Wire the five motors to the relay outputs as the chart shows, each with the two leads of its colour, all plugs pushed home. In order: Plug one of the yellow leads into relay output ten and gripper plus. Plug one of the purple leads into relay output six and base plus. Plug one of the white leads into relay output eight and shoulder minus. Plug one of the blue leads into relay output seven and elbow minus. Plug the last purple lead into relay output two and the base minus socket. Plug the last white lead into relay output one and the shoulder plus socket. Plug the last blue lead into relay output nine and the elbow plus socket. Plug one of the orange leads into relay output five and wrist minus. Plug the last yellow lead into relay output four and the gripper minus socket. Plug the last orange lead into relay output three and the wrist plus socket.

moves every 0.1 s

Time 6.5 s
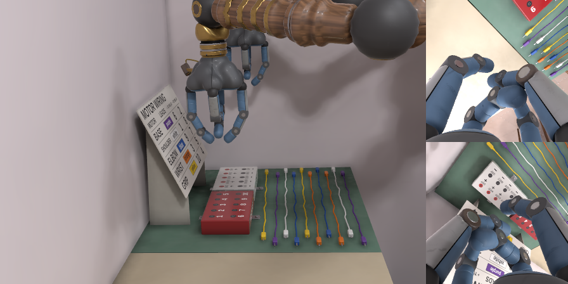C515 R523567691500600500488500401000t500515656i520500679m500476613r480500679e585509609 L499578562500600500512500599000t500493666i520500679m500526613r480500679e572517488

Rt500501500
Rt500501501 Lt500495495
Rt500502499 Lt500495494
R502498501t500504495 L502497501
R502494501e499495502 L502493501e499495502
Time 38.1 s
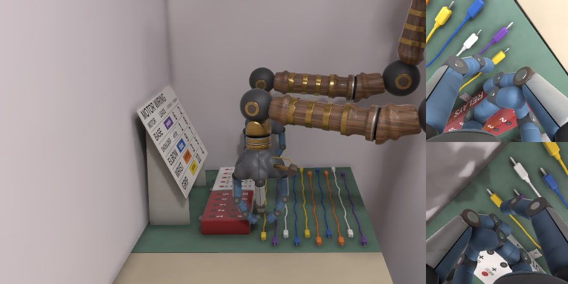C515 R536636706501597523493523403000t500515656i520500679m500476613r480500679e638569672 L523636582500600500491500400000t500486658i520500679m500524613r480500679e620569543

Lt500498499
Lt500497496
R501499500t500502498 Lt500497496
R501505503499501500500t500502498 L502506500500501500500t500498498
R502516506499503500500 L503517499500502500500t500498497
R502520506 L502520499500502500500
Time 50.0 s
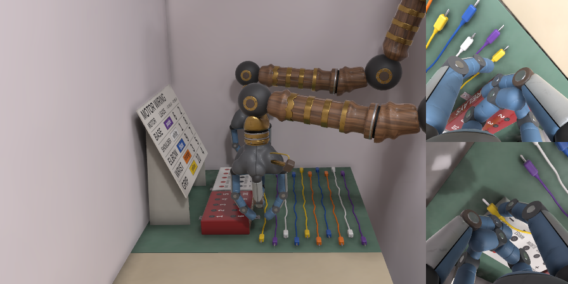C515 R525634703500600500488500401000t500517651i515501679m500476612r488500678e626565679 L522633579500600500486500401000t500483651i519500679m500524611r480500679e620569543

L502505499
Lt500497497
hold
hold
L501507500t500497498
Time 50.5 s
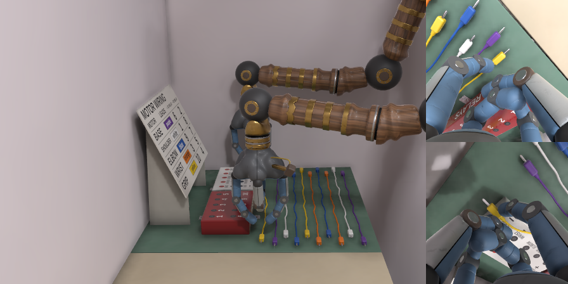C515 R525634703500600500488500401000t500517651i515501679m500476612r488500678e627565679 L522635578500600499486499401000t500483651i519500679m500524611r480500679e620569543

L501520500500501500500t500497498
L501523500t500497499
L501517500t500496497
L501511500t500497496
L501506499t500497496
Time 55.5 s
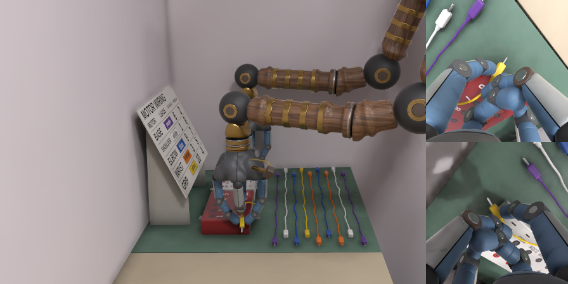C515 R524636703501600500488500401000t500517652i515504679m500476612r487500678e626565679 L510636584500600500487500401000t500482649i514499679m500524611r487501678e607565544

R504480490496511505500t500504495i495500497r505500497 L510472515506491502500
R506480487493514506500t500504495i495501497r504500498 L512474519509489502500
R504482487492515506500i495500498 L509479521510488502500
R500485489492516506500t500503497i496500499 L506487525510488502500
R496488492492516506500r504500498 L502494527510488502500
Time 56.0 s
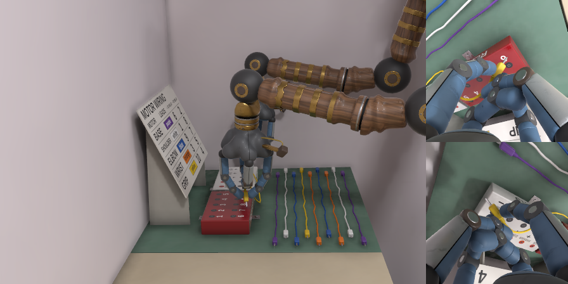C515 R525626697489599489463486408000t500517650i516504679m500475611r488499678e633567676 L514624596494599515508515401000t500483649i514499679m500524611r487501678e614567545

R493492495492515506500 L500498528510488502500
R490495496492515506500 L500500529510488502500
R488496498492516506500 L501500529510488503500
R486498500492515506500 L502500530510488503500
R485499501492515507500 L501500529510487503500
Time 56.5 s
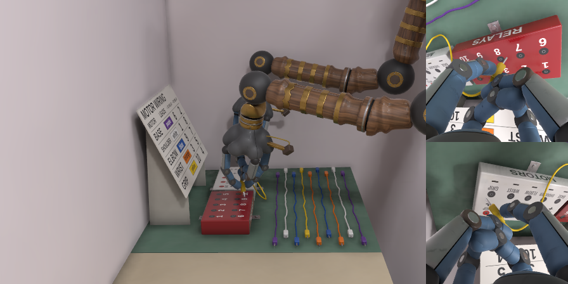C515 R519623695475595480442469424000t500517651i516504679m500476612r488499678e635568675 L513623611485595528527531409000t500482648i514499679m500524611r487500678e618568547

R484500500492516507500 L500500529510487503500
R484500500492516506500 L501500529510488503500
R484500500492515506500 L501500529510488503500
R485500500492515507500 L501501527511488503500
R488502500493516507500 L501502525511488504500
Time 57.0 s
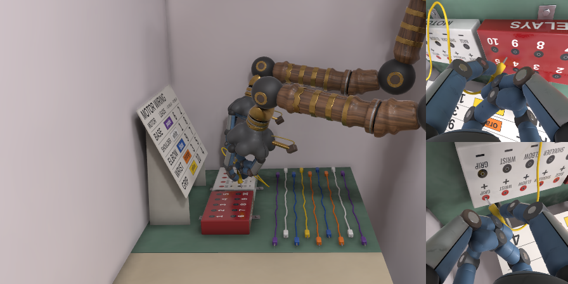C515 R509624696459588475428452450000t500517650i516504679m500476612r488499678e636568674 L512623629473588540545548425000t500482649i514499679m500525611r487500678e622569549

R491506500495512505500 L502506518507491503500
R493511499497506503500 L501512511503496502500
R495510499499502502500 L500512505
R498505499
hold
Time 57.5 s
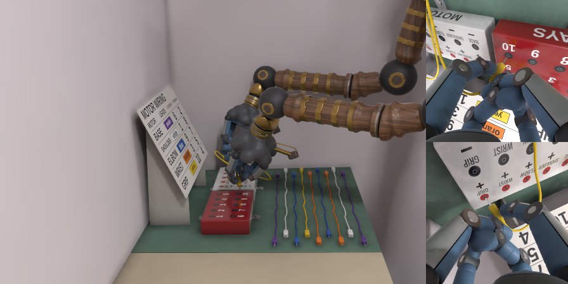C515 R504628696450583476425444465000t500517651i516504679m500475611r488499678e636569674 L511628637465583544551556434000t500482648i514499679m500524611r487500678e624570550

hold
hold
hold
hold
R501498499
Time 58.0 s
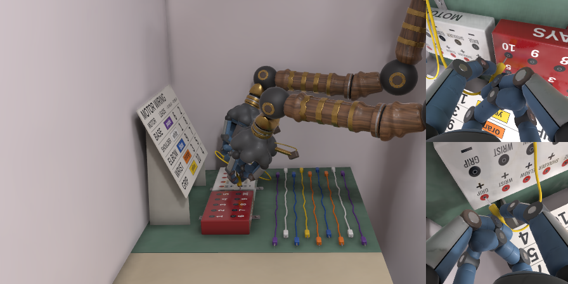C515 R504628696450583476425444465000t500517650i516504679m500476612r488499678e637569674 L511628636465583544551556434000t500482648i514499679m500524611r487500678e624570550

hold
hold
hold
R501495499
R502489499
R503475499
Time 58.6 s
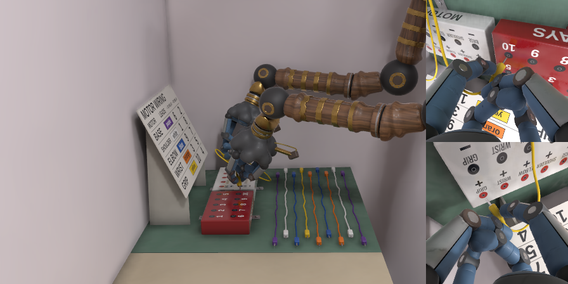C515 R504626696450583476425444465000t500517650i516504679m500476611r488499678e637569673 L511628636465583544551556434000t500483649i514499679m500525611r487500678e624570550

R504463500501499500500
R507470502503494498500
R508484503505489496500
R507492503507486494500
R508495503507485494500
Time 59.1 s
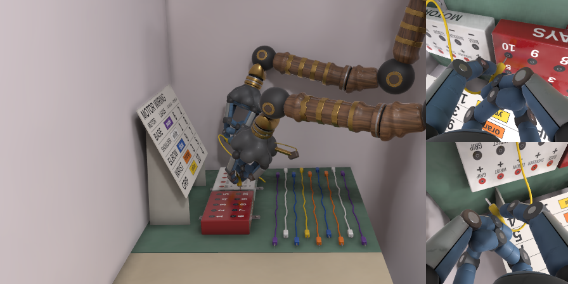C515 R508614697457587476428451451000t500517650i516504679m500476612r488499678e634568675 L511628636465583544551556434000t500482648i514499679m500524611r487500678e624570550

R509497502507485494500e488494512
R510498502508485494500
R511498503508485494500
R510497503507485494500
R510498503507486494500
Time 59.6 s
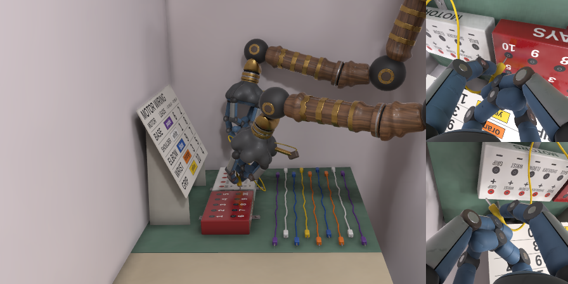C515 R513613700473594479442467425000t500517650i516504679m500476612r488499678e629565680 L511628636465583544551556434000t500482649i514499679m500525611r487500678e624569550

R511499502508486494500
R511498502508485494500
R510498502507485494500
R510499502507485494500
R510500502508485494500
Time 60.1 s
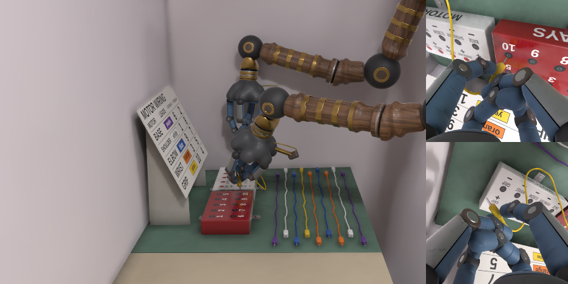C515 R519613702487598487461482410000t500517651i515504679m500475611r488499678e626564682 L511628636465583544551556434000t500482648i514499679m500524611r487500678e624569550

R509501501508486494500
R508503500508486494500
R509508500507488495500
R510516501505490496500
R507529499503494497500
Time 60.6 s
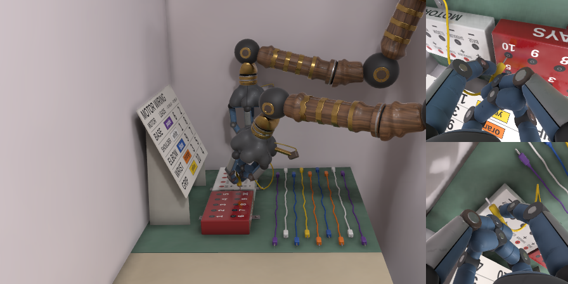C515 R524617703499600499485498401000t500517650i515504679m500476612r488499678e626564682 L511628636465583544551556434000t500482648i514499679m500524611r487500678e624569550

R503538497
R501534496
R500524497
R501512498
R502503498
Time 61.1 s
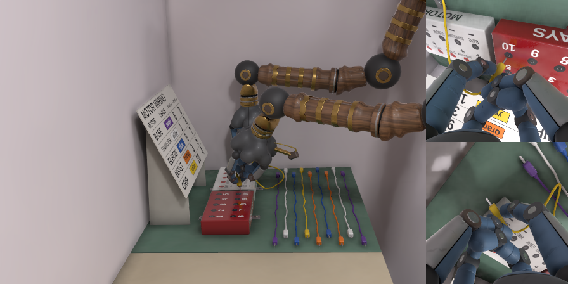C515 R525633703501600500488500401000t500517650i515504679m500476612r488499678e627564680 L511628636465583544551556434000t500482649i514499679m500525610r487500678e624569550

hold
hold
hold
hold
hold
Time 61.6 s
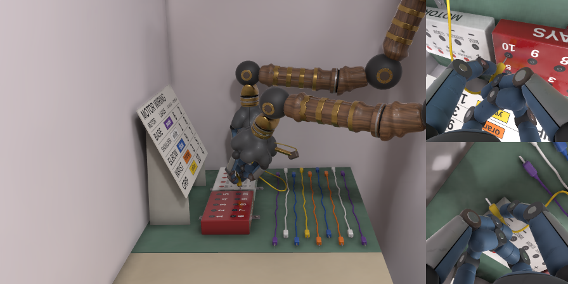C515 R525634703500600500488500401000t500517651i515504679m500476612r488499678e627565680 L511628636465583544551556434000t500482648i514499679m500524611r487500678e624569550

R500505499
R501510499
R501509500
R501507501
R501510502t500504495i499499500
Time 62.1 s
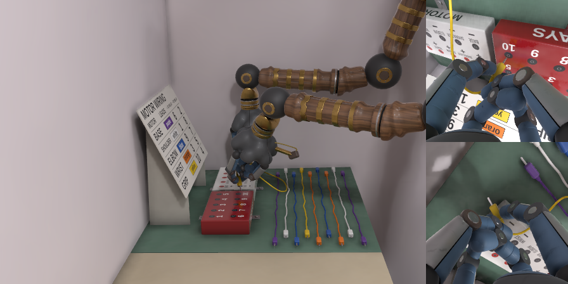C515 R525636703501600500488500401000t500517650i514505678m500476612r487499679e627564680 L512628636465583544551556434000t500482649i514499679m500524611r487500678e624569550

R501512502i499499501
R500514502t500504496i500498501
R499516501
R499512501t500503497
R499505501t500503498i500498502
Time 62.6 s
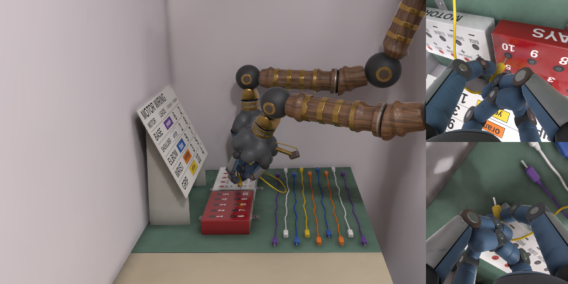C515 R526637704501600499488500401000t500517650i512508675m500475611r486499679e626564681 L512628636465583544551556435000t500482648i514499679m500524611r487500678e624569550

R499496499
R500487496501502502500t500503498
R502481491498507504500t500503498i498499499
R505479488494513506500t500504497i496500498r503500498
R505481487492515506500t500504495
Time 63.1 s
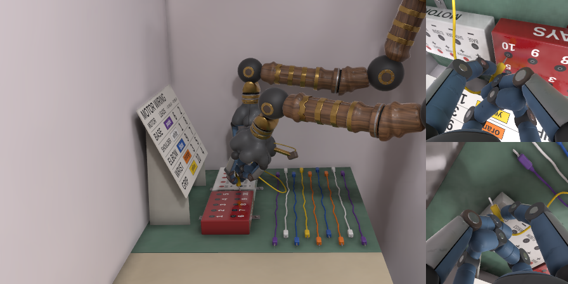C515 R525631701496600495478495403000t500516653i515507678m500476612r487499678e630566679 L511628636465583544551556434000t500482648i514499679m500524611r487500678e624570550

R502483487492516506500t500504496i497499499
R499487489492516506500t500503496r503500499
R495490492492515506500t500503495
R492492495492515506500t500504495i497500499
R489494497492515506500
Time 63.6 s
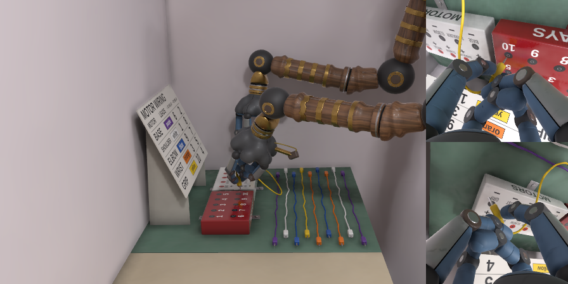C515 R523624695482597484452477416000t500517650i515506678m500476611r487498679e635568676 L511628636465583544551556434000t500482649i514499679m500525610r487500678e624569550

R487497499492515506500
R485499499492516506500
R484500500492516506500
R483500500492515507500
R483500501492515507500
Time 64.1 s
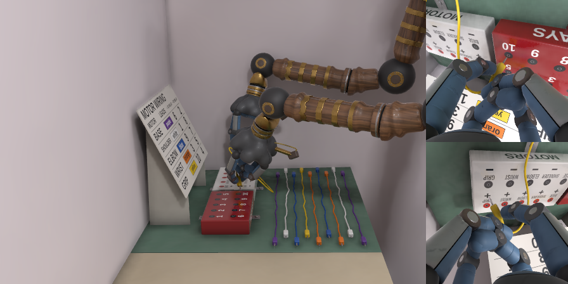C515 R513623695465591477433459439000t500517650i515507679m500475611r487498679e636568676 L511628636465583544551556434000t500482648i514499679m500524611r487500678e624569550

R484500501492516507500
R487501500493516507500
R489503500493514506500
R491508499495509504500
R493512499499504502500
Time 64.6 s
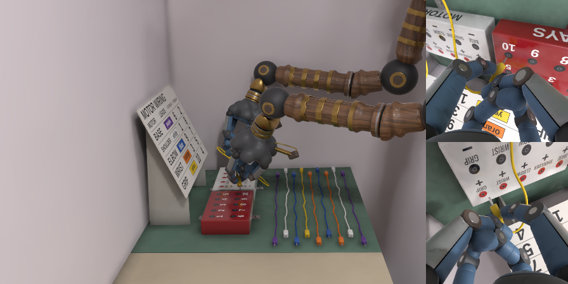C515 R505625696451584476425445464000t500517650i515507678m500476611r487498679e637568675 L511628636465583544551556434000t500482649i514499679m500524611r487500678e624569550

R496509499
hold
R502499499500500501500
hold
hold
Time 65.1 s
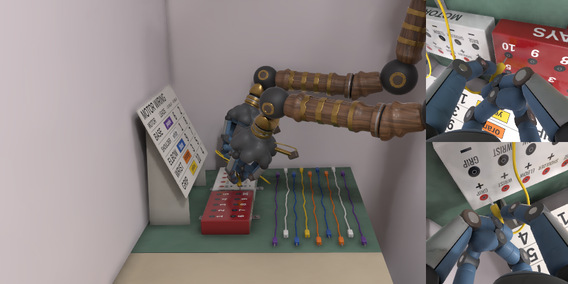C515 R504628696450583476425444465000t500518650i515507678m500476611r487498679e637569674 L511628636465583544551556434000t500483649i514499679m500525611r487500678e624569550

R500495499
R500489499
R502475500
R505463501501499499500
R508470502503495498500
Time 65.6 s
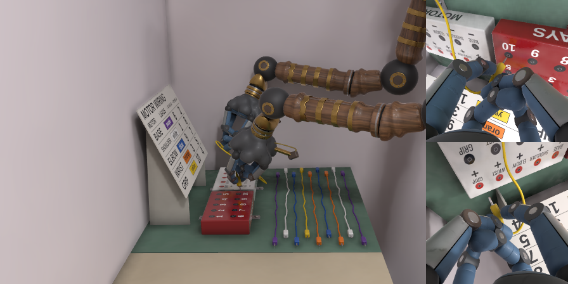C515 R504620696450583476425444464000t500517650i515507678m500475611r487498679e637568674 L511628636465583544551556434000t500482648i514499679m500524611r487500678e624569550

R508483502505489496500
R508492502506486494500
R508495502507485494500
R508497503508485494500
R510497503508485494500
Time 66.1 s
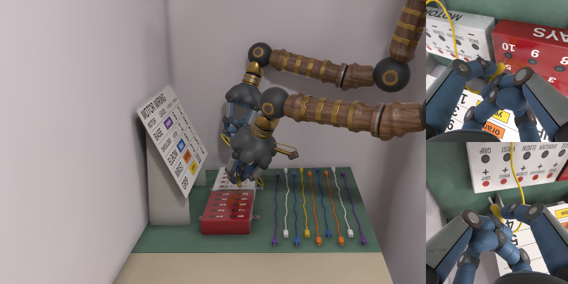C515 R509613698463590477432457440000t500517650i515507678m500476611r487498679e632567678 L511628636465583544551556434000t500482649i514499679m500525610r487500678e624569550

R511498503507485494500
R511498503507485494500
R511498503508485494500
R510498502508485494500
R510498502508486494500
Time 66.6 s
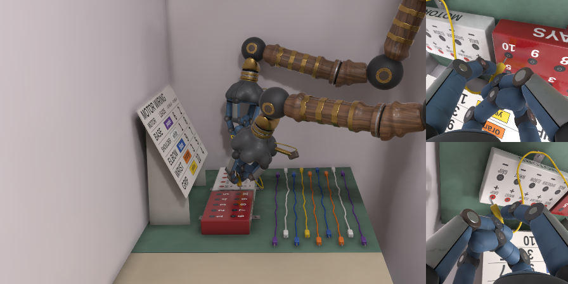C515 R516613701479596482450474417000t500517650i515507678m500475611r487498679e628565681 L511628636465583544551556434000t500482648i514499679m500524611r487500678e624569550

R511499502507486494500
R511499502507485494500
R510500502508485494500
R509501501508485494500
R508503501508486494500
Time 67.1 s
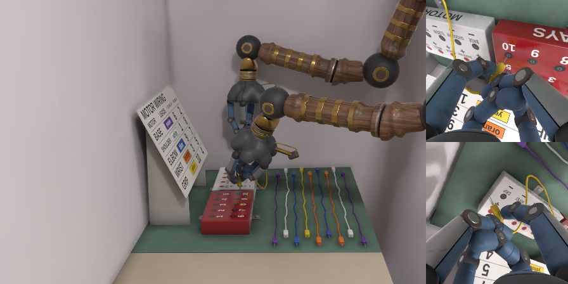C515 R521614703493600493474491404000t500517650i515507678m500476611r487498679e625564682 L511628636465583544551556434000t500482648i514499679m500524611r487500678e624569550

R509508501507488494500
R510516500505490496500
R507529498503495498500
R503538496
R501534497
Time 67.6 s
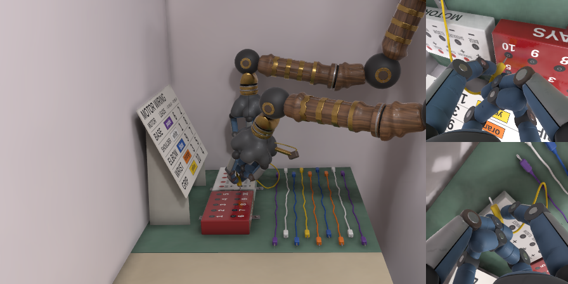C515 R525627703501600500488500401000t500518650i515507678m500476611r487498679e627564681 L511628636465583544551556434000t500483649i514499679m500525610r487500678e624569550

R501524497
R501512498
hold
hold
hold
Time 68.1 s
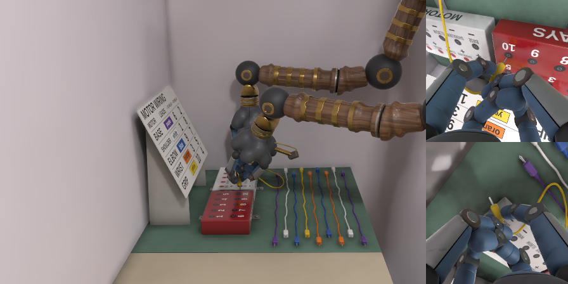C515 R525634703500600500488500401000t500517650i515507678m500475611r487498679e627565680 L511628636465583544551556434000t500482648i514499679m500524611r487500678e624569550

hold
hold
hold
hold
R501505499
R501510500
